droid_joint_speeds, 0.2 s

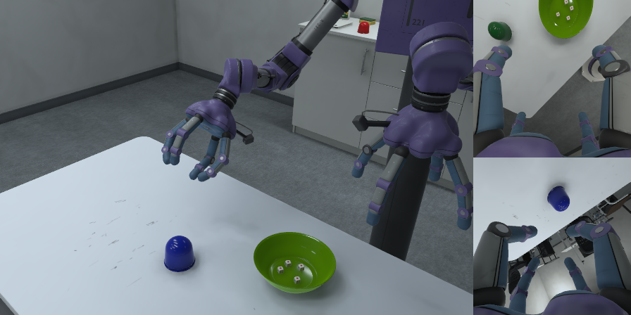R joints 12 32 98 38 -75 33, 718 -488 191, 73 -18 -66, 67 -4 74, 87, tips 0 -53 179, 53 0 179, 0 54 179, -54 0 179. L joints 64 -21 44 44 -140 136, 737 15 274, 0 0 -100, -40 -92 0, 195, tips 0 110 179, 110 0 179, 0 -110 179, -110 0 179. Camera 1504 11 742, -79 -36 -49, -43 90 1

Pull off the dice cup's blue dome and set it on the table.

[0.87, -0.56, -0.83, 0.09, -0.85, -0.12, 0.55, 0.000, 0.000, 0.000, 0.000, 0.000, 0.000, 0.000, 0.000, 0.000, 0.000, 0.000, 0.000, 0.01, 0.00, -0.02, -0.01, 0.01, -0.01, 0.00, 0.000, 0.000, 0.000, 0.000, 0.000, 0.000, 0.000, 0.000, 0.000, 0.000, 0.000, 0.000]
